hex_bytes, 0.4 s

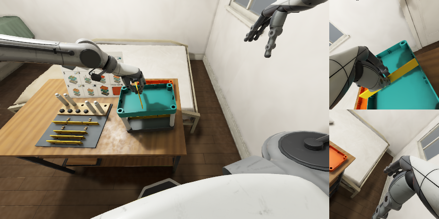R 323 183 432, 0 100 0, 1 0 100, 104, tips 9 -10 133, 25 112 135, 6 113 135, -11 113 131. L -127 381 412, 9 100 3, -95 9 -30, 0, tips 17 -44 134, 25 -59 136, 6 -59 135, -11 -38 69. Base. Head -17 52. Camera 626, 0 79 62, 100 0 0

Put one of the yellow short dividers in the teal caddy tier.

7FB8018028008008000008008008008008008008008008008008008008634768B07F183EAB4FF7800800800800800800800800800800800800800800800800800
